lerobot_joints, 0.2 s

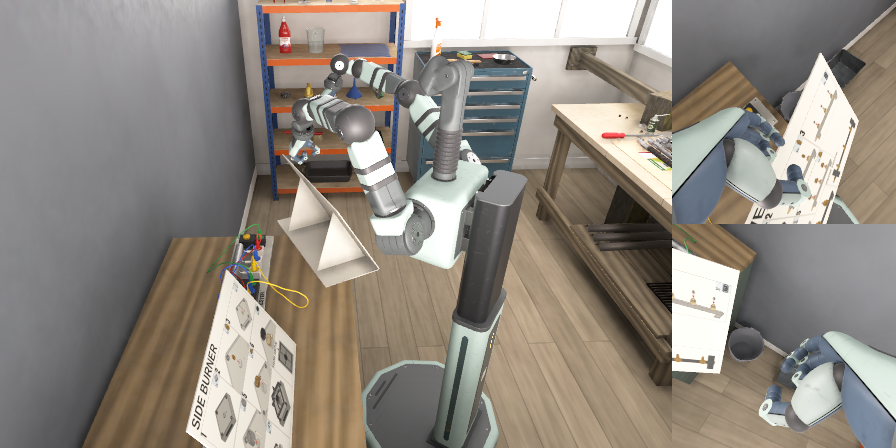R joints 134 16 4 40 -36 -80 6, 598 -245 1190, -35 6 -94, 86 41 -30, 11, tips 15 23 91, 15 56 92, 5 37 62, -9 33 55. L joints 160 7 34 93 20 -50 48, 486 18 1179, -25 -55 -79, -79 -36 50, 15, tips 14 -20 90, 14 -60 91, 6 -36 62, -9 -33 55. Torso joints 723. Base. Camera -336 1129 1839, 46 -70 -55, -84 -54 -1
{"right_j1.pos": 133.5, "right_j2.pos": 15.9, "right_j3.pos": 3.5, "right_j4.pos": 39.7, "right_j5.pos": -36.3, "right_j6.pos": -80.0, "right_j7.pos": 6.1, "right_grip.pos": 13, "right_thumb_x.pos": 14.7, "right_thumb_y.pos": 23.0, "right_thumb_z.pos": 90.9, "right_index_x.pos": 14.9, "right_index_y.pos": 55.9, "right_index_z.pos": 91.7, "right_middle_x.pos": 5.5, "right_middle_y.pos": 36.8, "right_middle_z.pos": 61.9, "right_ring_x.pos": -8.6, "right_ring_y.pos": 33.5, "right_ring_z.pos": 55.4, "left_j1.pos": 160.0, "left_j2.pos": 6.9, "left_j3.pos": 34.4, "left_j4.pos": 93.4, "left_j5.pos": 20.3, "left_j6.pos": -50.2, "left_j7.pos": 47.8, "left_grip.pos": 19, "left_thumb_x.pos": 14.1, "left_thumb_y.pos": -19.8, "left_thumb_z.pos": 90.3, "left_index_x.pos": 14.0, "left_index_y.pos": -59.6, "left_index_z.pos": 91.3, "left_middle_x.pos": 5.7, "left_middle_y.pos": -36.1, "left_middle_z.pos": 62.4, "left_ring_x.pos": -8.7, "left_ring_y.pos": -33.4, "left_ring_z.pos": 55.1, "t1.pos": 722.6, "forward.pos": 0.0, "left.pos": 0.0, "turn_left.pos": 0.0}

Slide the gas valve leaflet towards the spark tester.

{"right_j1.pos": 133.8, "right_j2.pos": 15.9, "right_j3.pos": 3.3, "right_j4.pos": 40.1, "right_j5.pos": -36.5, "right_j6.pos": -79.8, "right_j7.pos": 6.3, "right_grip.pos": 13, "right_thumb_x.pos": 14.9, "right_thumb_y.pos": 22.9, "right_thumb_z.pos": 90.4, "right_index_x.pos": 14.9, "right_index_y.pos": 56.1, "right_index_z.pos": 91.7, "right_middle_x.pos": 5.5, "right_middle_y.pos": 37.0, "right_middle_z.pos": 62.0, "right_ring_x.pos": -8.6, "right_ring_y.pos": 33.5, "right_ring_z.pos": 55.5, "left_j1.pos": 160.2, "left_j2.pos": 6.9, "left_j3.pos": 34.5, "left_j4.pos": 93.6, "left_j5.pos": 20.4, "left_j6.pos": -50.2, "left_j7.pos": 47.9, "left_grip.pos": 19, "left_thumb_x.pos": 14.2, "left_thumb_y.pos": -19.3, "left_thumb_z.pos": 90.2, "left_index_x.pos": 13.8, "left_index_y.pos": -59.9, "left_index_z.pos": 91.3, "left_middle_x.pos": 5.7, "left_middle_y.pos": -36.1, "left_middle_z.pos": 62.5, "left_ring_x.pos": -8.7, "left_ring_y.pos": -33.6, "left_ring_z.pos": 55.1, "t1.pos": 722.6, "forward.pos": -2.2, "left.pos": -2.5, "turn_left.pos": 0.9}
